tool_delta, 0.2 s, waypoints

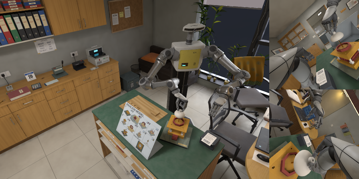R 338 910 1024, -17 92 -35, 90 0 -44, 10, tips 15 31 134, 17 65 135, 7 49 68, -11 47 60. L 603 951 1012, -29 91 -30, 62 42 66, 104, tips 9 10 133, 25 -112 135, 6 -113 135, -11 -113 131. Base. Camera 1183, -3 56 83, 100 5 0

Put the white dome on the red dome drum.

R500500501499501500490t501517495i502484494m500500500r500499500 L500500500t500500500i500500500m500500500 B500500500
